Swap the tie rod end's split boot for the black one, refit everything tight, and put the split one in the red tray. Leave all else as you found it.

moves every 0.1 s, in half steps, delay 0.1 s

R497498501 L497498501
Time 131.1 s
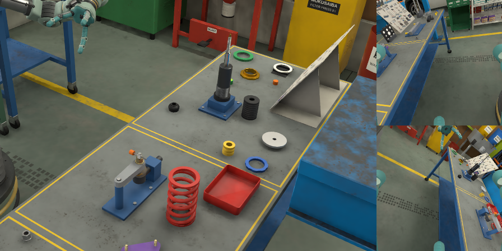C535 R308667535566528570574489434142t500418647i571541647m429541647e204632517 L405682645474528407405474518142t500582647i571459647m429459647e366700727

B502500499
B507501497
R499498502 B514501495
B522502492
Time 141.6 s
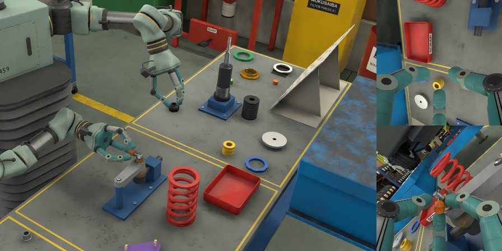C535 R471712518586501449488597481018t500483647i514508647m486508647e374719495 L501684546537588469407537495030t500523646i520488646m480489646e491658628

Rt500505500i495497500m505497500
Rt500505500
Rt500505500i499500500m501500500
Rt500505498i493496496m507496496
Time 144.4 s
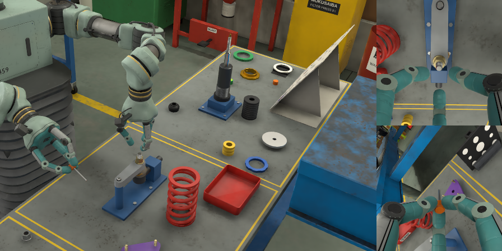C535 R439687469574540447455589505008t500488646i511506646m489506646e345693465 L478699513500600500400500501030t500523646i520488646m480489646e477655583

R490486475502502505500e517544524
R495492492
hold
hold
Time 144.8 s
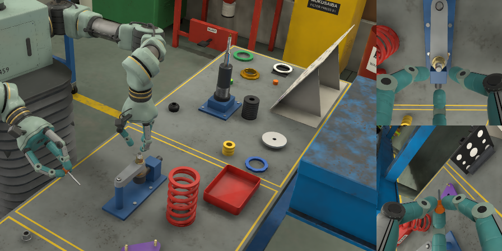C535 R437685464573544447452588507008t500489646i511506646m489506646e346702469 L478699513500600500400500501030t500523646i520488646m480489646e477655582

hold
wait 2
R502498505 L500498504
hold
L500498504
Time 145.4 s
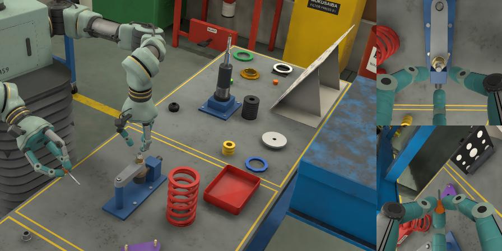C535 R437685465572544447452588507008t500489646i511506646m489506646e346702469 L478699513500600500400500501030t500523646i520488646m480489646e477655582

hold
hold
L500524504
L500548504
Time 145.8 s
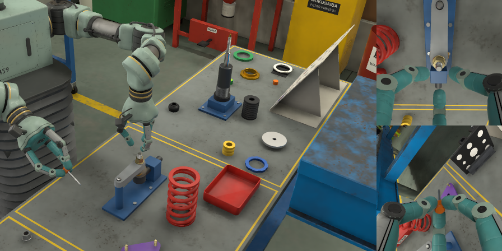C535 R438685465572544447452588507008t500489646i511506646m489506646e347702470 L478700513500600500400500501030t500523646i520488646m480489646e477655583

L500560504500502500500
L501550503
L501540503
L499532504
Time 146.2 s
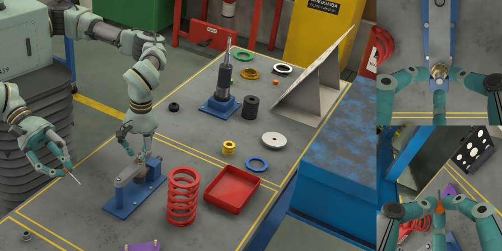C535 R438685465572544447452588507008t500489646i511506646m489506646e347702470 L478710514500600500400500502030t500523646i520488646m480489646e478661583

L499522504
hold
hold
hold
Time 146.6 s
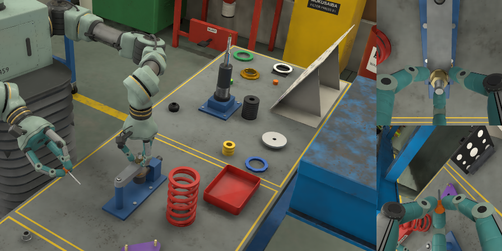C535 R438685465573544447452588507008t500489646i511506646m489506646e347702470 L478714514500600500400500502030t500523646i520488646m480489646e478664584

Lt500496500i497502500m503501500
L499496502t500495500
Lt500495500i496502500m504502500
Lt500495500i496502500m503502500
Rt500511494m519492489 Lt500495500i496502500m503502500
Lt500500499i496503500m503502500
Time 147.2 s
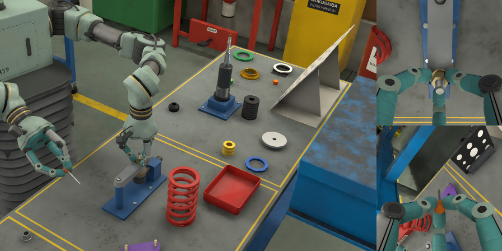C535 R438685465572544447452588507008t500489646i511506646m489506646e347702470 L478713514500600500400500502021t500518647i516490646m483490646e478664584

Lt500501499i496503500m504502500
L499498502500492500500i501500500
L499498504500452500500m501501500
R499496504 L497498503500410500500t500492497i488507494m510506495
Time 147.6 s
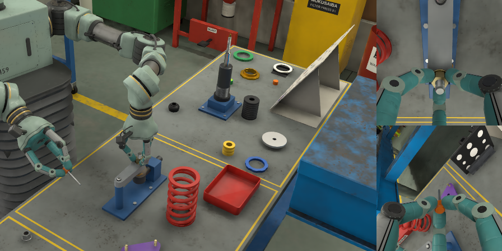C535 R438685465572544447452588507008t500489646i511506646m489506646e347702470 L478713514500600500400500499017t500518646i514492647m486492647e478664583

L497498503500380500500t500485493i479512488m518511489e497506497
L497498501500372500500t500481491i475514484m522513485
L499496502500368500500t500481489i474515481m524515482e497500497
L499496502498368499500t500479488i472516480m526516480e499498497
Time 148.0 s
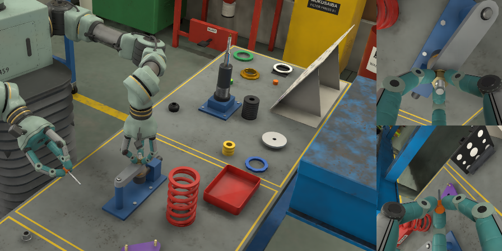C535 R438685465572544447452588507008t500489646i511506646m489506646e347702469 L478714514500600500426500432013t500516646i512493646m488493646e478666583

L499496502498368499500
L499496502500370500500i473516479e497504497
L499496502500368500500e497498492
L499496502500368500500
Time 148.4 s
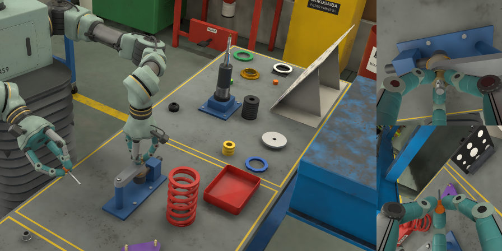C535 R437685465573544447452588507008t500489646i511506646m489506646e347702469 L478713514500600500500500400013t500515646i512493646m488493646e478665583

L499496502501368498500e496502494
L499496502500370500500e497502497
L499496502500370500500e498496495
L501496503498368499500
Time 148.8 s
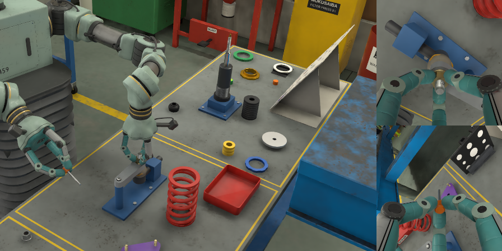C535 R437685465572544447452588507008t500489646i511506646m489506646e347702470 L478713514500600500566500425013t500515646i512493646m488493646e478666583

L501496503501368498500e497500497
L501496503501368498500e497498497
L501496503501368498500e497494492
L501496503500368500500e497502497
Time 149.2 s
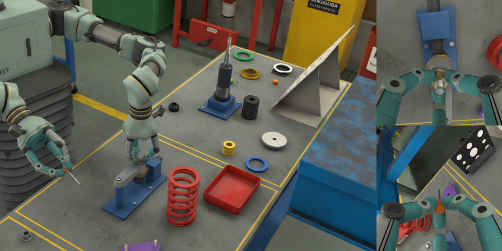C535 R437685465572544447452588507008t500489646i511506646m489506646e347702469 L478713514500600500600500498013t500515646i512493646m488493646e478665583

Ri482493489m518491489 L501496503500368500500
L501496503500368500500e497500497
L500496504501368498500e498496495
L500496504501370498500
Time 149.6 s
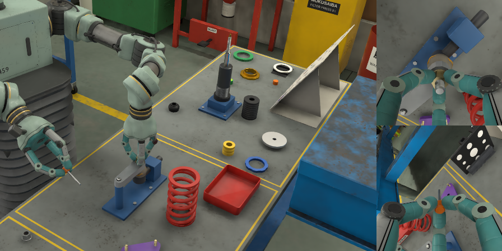C535 R437685465573544447452588507008t500489646i511506646m489506646e347702470 L478713513500600500561500579013t500515646i512493646m488493646e478665583

L500496504500370500500
L500496504500368500500
L500496504500368500500
L500496504500376500500
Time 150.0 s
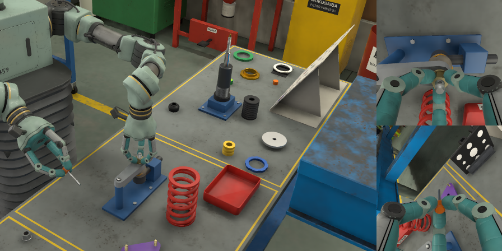C535 R437685465572544447452588507008t500489646i511506646m489506646e347702469 L478713513500600500494500600013t500515646i512493646m488493646e477668583

L500496504500414500500
hold
hold
hold
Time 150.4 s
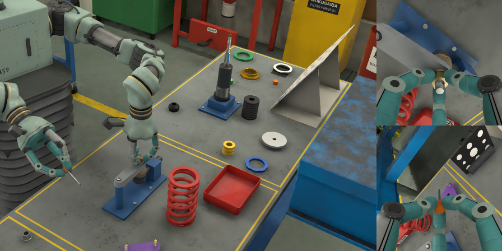C535 R437685465572544447452588507008t500489646i511506646m489506646e347702469 L478713513500600500440500580013t500515646i512493646m488493646e477671582

Lt500484492i478513486m521512486
Lt500495498i492505496m508504496
Lt500501500i501500500m499500500
L499498504t500502500i502499500m498499500
L499498504t500503500i502499500m497499500
L499498504500508500500t500504500i503498500m497498500
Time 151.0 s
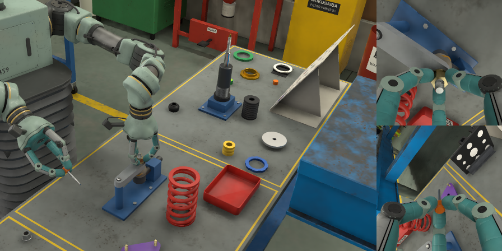C535 R437685465573544447452588507008t500489646i511506646m489506646e347702469 L478713514500600500440500580019t500518646i515491647m486491646e477671582

L499498504500546500500t500505500i506497499m494497500
L499498504500588500500
L499498502500618500500i503498500
L499498502500626500500
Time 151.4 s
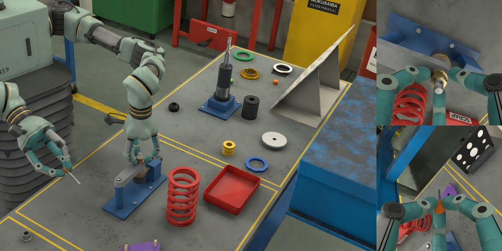C535 R438685465572544447452588507008t500489646i511506646m489506646e347702469 L478713514500600500480500598030t500523646i520489646m480489646e477668583

L499496502500626500500
L499496504499626502500
L499496502499628502500
L499498502500628500500
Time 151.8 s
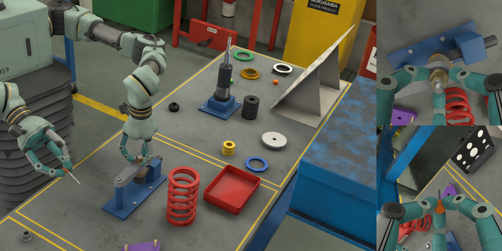C535 R438685465572544447452588507008t500489646i511506646m489506646e347702469 L478713514500600500548500588030t500523646i520488647m480489646e478664584

L499498502500628500500
L499498504500626500500
L499496504500626500500
L499496504500628500500
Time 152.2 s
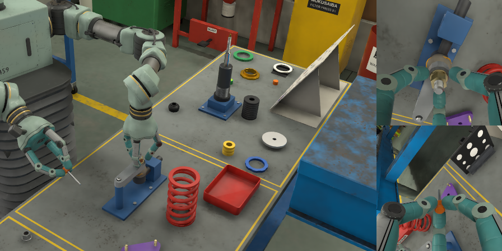C535 R438685465572544447452588507008t500489646i511506646m489506646e347702469 L478713514500600501596500527030t500523646i520488647m480489646e478659584

L499496504500628500500
L499498502500628500500e497492497
L499498502499626502500
L499498502499628502500
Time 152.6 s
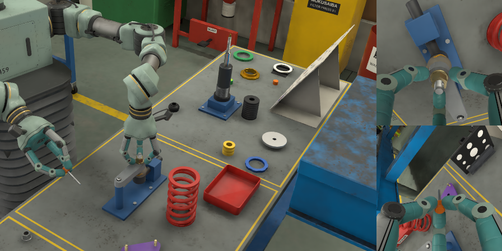C535 R438685465572544447452588507008t500489646i511506646m489506646e347702470 L478713514500600500586500449030t500523646i520488647m480489646e478655584

L499498504500628500500
L499496504498628499500
L499496504498626499500
L499496502499626502500
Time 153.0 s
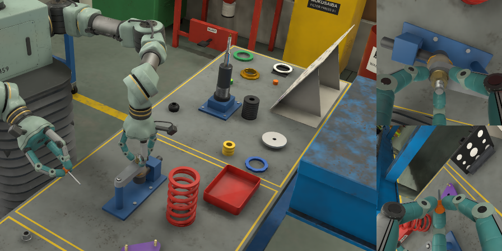C535 R437685465572544447452588507008t500489646i511506646m489506646e346702470 L478713514500600500513500401030t500523646i520488647m480489646e478652584

Ri481493489m519492488 L499498502500628500500
L499496502500628500500
L499498504500628500500
L499498504500628500500
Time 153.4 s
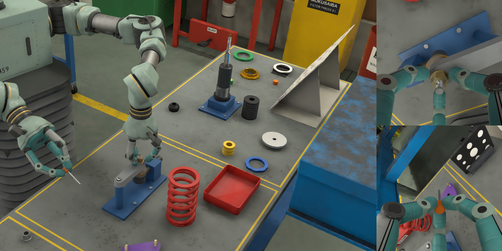C535 R438685465572544447452588507008t500489646i511507646m489506646e346702470 L478713514500600500437500422030t500523646i520488647m480489646e477648584

L499498502500628500500
L499496502499620502500
L499496502499582502500
L499496504500540500500
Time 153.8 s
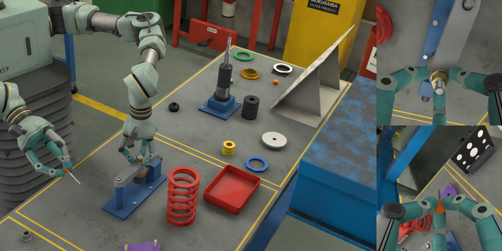C535 R438685465572544447452588507008t500489646i511507646m489507646e346702470 L478713514500600500402500478030t500523646i520488647m480489646e477646584

L499498504
hold
hold
L499498502500508500500t500496500i496503500m504502500
L499498502499516502500
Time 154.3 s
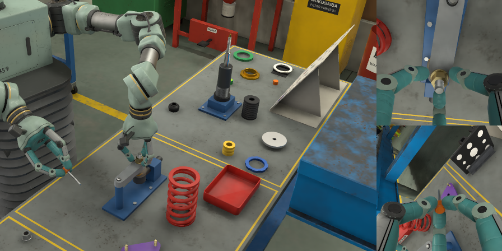C535 R438685465572544447452588507008t500489646i511507646m489507646e346702470 L478713514500600500401500488030t500523646i520488647m480489646e477646584

L499498502499522502500i496503500m504502500
L499498504500520500500t500496501i495503500m504502500
L499498504500514500500i495503500m504502500e499510497
L497496503498500499500t500496500i495503500m504502500
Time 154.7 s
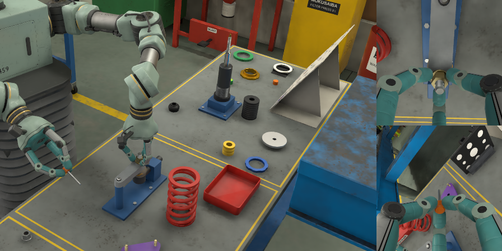C535 R438685465572544447452588507008t500489646i511507646m489507646e346702470 L478713514500600500400500499020t500519646i516491647m484491647e477646584

L499498504500456500500t500500499i500500499m504503500
L499498504500412500500t500496498i495503497m504502498
L499498502500384500500t500492497i489506494m508506495
L499498502500376500500t500487495i483508491m513509492
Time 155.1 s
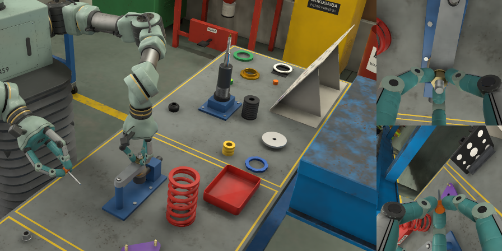C535 R438685465572544447452588507008t500489646i511507646m489507646e347702470 L478713514500600500405500469016t500516646i514493647m487491647e477647584

L499498502500374500500t500488494i483508490m514510491
L499498502500372500500i484508491m514509491
L499498504501372498500
L499498504501374498500t500489495e500520496
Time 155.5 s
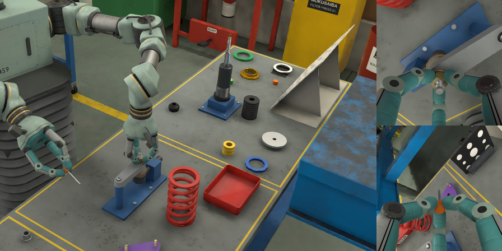C535 R437685465572544447452588507008t500489646i511507646m489507646e347702470 L478713514500600500456500410014t500515646i513493646m487492646e478649584

L499496502500374500500
L499496502498374499500
L499496502500372500500
L499498502500374500500
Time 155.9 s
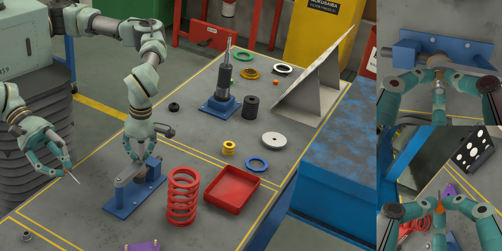C535 R438685465572544447452588507008t500489646i511507646m489507646e347702469 L478713514500600500524500403014t500515646i513493646m487492646e478652584

L499498502500374500500
L499498502500374500500e498526493
L499496502501372498500
L499498502500372500500
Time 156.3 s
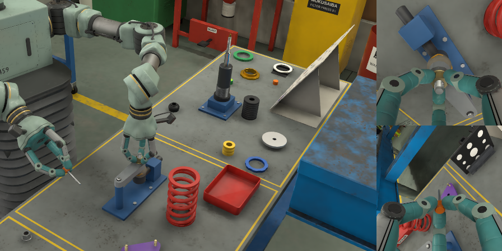C535 R437685465573544447452588507008t500489646i511507646m489507646e347702469 L478713514500600500586500449014t500515646i513493646m487492646e478655584

L499496502500374500500
L499496502500374500500
L499496502501374498500
L499496502501374498500
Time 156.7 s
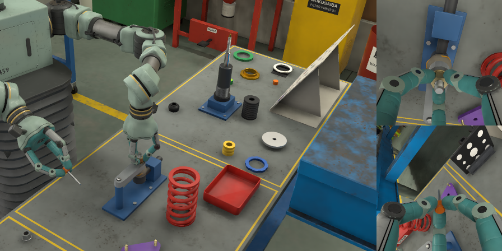C535 R438685465572544447452588507008t500489646i511507646m489507646e347702469 L478713514500600500593500536014t500515646i513493646m487492646e478659584

Re499504502 L499498502500374500500e496530494
L499498502500374500500
L499498502500372500500
L499496504500372500500
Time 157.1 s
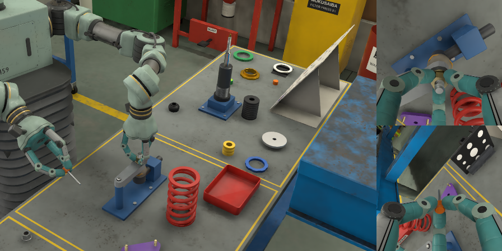C535 R437685465573544447452588507008t500489646i511507646m489507646e347702469 L478713513500600500549500587014t500515646i513493646m488492646e478663583

L499496504500374500500
L499498504500382500500
L499498502501418498500
hold
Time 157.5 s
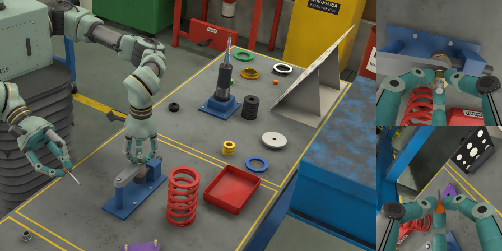C535 R438685465572544447452588507008t500489646i511507646m489507646e347702469 L478713513499600500465500594014t500515646i513493646m487492646e477668583

L499498504500490500500t500492497i489504495m509507495
hold
hold
Lt500494497i491504496m507506496
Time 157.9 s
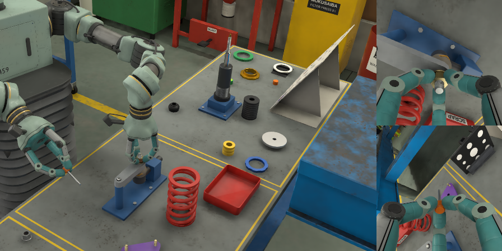C535 R437685465572544447452588507008t500489646i511507646m489507646e347702469 L478713514499600500456500590014t500515647i513492646m487492646e477668583

L499498502500508500500t500498499i497502499m503502499
L499498502500546500500t500501500i501500500m499500500
L499498502500588500500t500502500i502499500m498499500
L500498504498618499500t500503500i503499500m498498500
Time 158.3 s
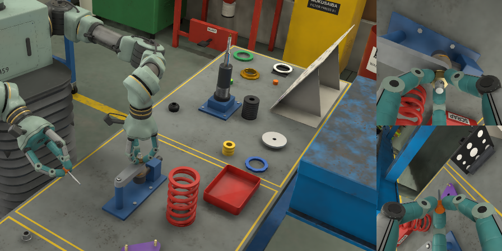C535 R437685465572544447452588507008t500489646i511507646m489507646e347702469 L478713513499600500464500593016t500516647i513492647m486492647e477667583

L499498504498626499500t500504500i504498500m497497500e502484501
L499496504500626500500t500506500i506497500m495496500
Rt500510495 L499496502500626500500i505498500m496498500
L499496502500628500500i503499500
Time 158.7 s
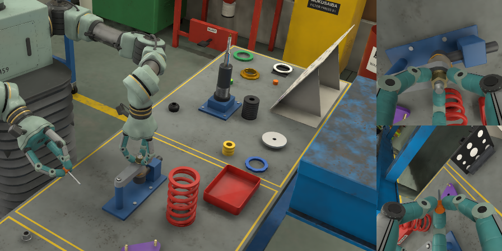C535 R438685465572544447452588507008t500489646i511507646m489506646e347702469 L478713514500600500547500588027t500522647i519489647m481489647e478663584

L499498502500628500500
L499498504500628500500
L499496502500626500500
L499496504500628500500
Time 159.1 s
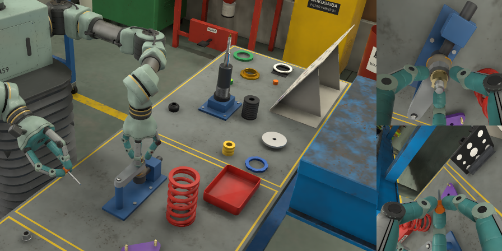C535 R438685465572544447452588507008t500489646i511507646m489506646e347702469 L478713514500600500596500527031t500524647i520488647m480489647e478658584

L499496502500628500500
L499498504499628502500
L499498502499626502500e497492497
L499498504500626500500
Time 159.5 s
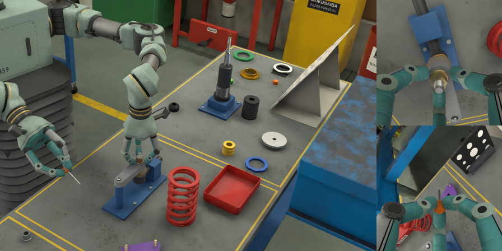C535 R438685465572544447452588507008t500489646i511507646m489506646e347702469 L478713513500600500591500458031t500524647i520488647m480489647e478654584

L499496502500628500500
L499496502500628500500
L499498502500628500500
L499498504498628499500
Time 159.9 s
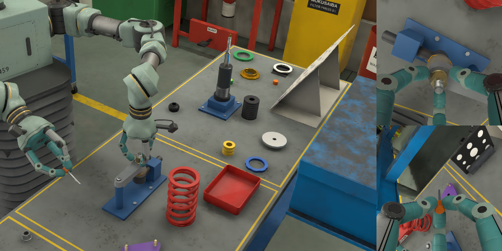C535 R438685465572544447452588507008t500489646i511507646m489506646e347702470 L478713513500600501524500403031t500524647i520488647m480489647e478651584

L499496504499628502500
L499496504499626502500
L499498502500626500500
L499498502498628499500
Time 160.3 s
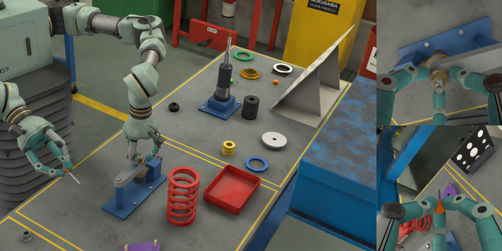C535 R438685465572544447452588507008t500489646i511507646m489506646e347702470 L478713514500600500455500411031t500524647i520488647m480489647e477649584

L499498502500628500500
L499496504500628500500e496498494
L499496502500620500500
L499498504500584500500
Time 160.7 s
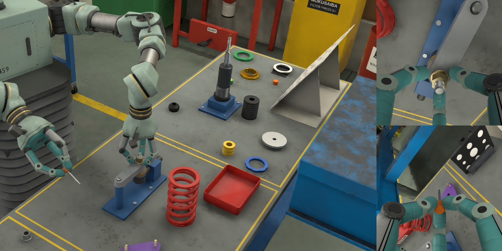C535 R437685465573544447452588507008t500489646i511507646m489506646e347702469 L478713513500600500402500480031t500524647i520488647m480489647e477646584

hold
hold
L499498502
hold
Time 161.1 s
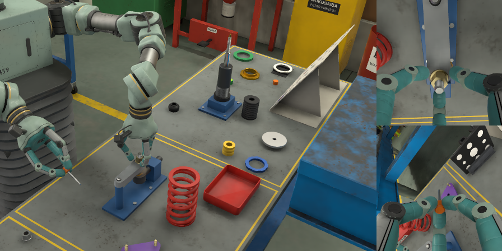C535 R438685465572544447452588507008t500489646i511507646m489506646e347702469 L478713514500600500400500507031t500524647i520488647m480489647e477646584

hold
L499498504499510502500t500495500i496502500m504502500
L499498504499518502500t500494500i495503500m505502500
L499498504500516500500t500494500i495503500m505503500
